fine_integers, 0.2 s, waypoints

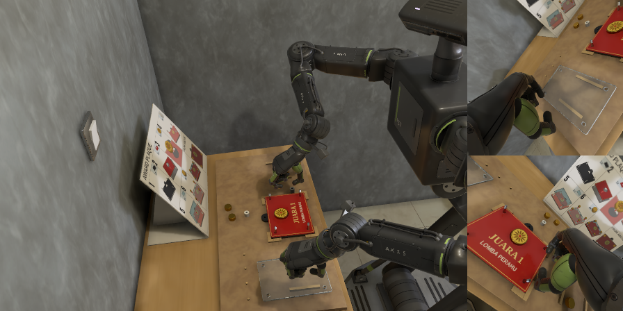R 424 -74 69, 0 1 -100, 99 16 0, 18, tips 17 23 107, 17 69 108, 6 43 74, -10 40 67, -21 39 60. L 440 293 108, 0 -1 -100, -91 42 0, 17, tips 17 -24 107, 17 -69 107, 6 -44 74, -10 -40 66, -22 -39 59. Base. Camera 550 970 992, 2 -80 -59, -99 6 -11
42447,-7379,6918,-20312,-23872,-142,1822,1678,2270,10666,1699,6865,10785,638,4320,7450,-975,4034,6650,-2139,3902,6002,43996,29314,10785,16873,-26411,129,1709,1690,-2448,10651,1731,-6948,10744,635,-4364,7376,-1008,-3959,6557,-2176,-3891,5921,0,0,0

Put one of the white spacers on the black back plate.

41029,-10307,4875,-20336,-23919,-29,893,1654,2777,10524,1734,6458,10634,640,4325,7388,-975,4035,6498,-2129,3905,5900,44001,29328,10759,16875,-26409,117,1721,1703,-2457,10651,1729,-6952,10739,636,-4364,7386,-1013,-3980,6524,-2152,-3883,5918,0,-20,-1
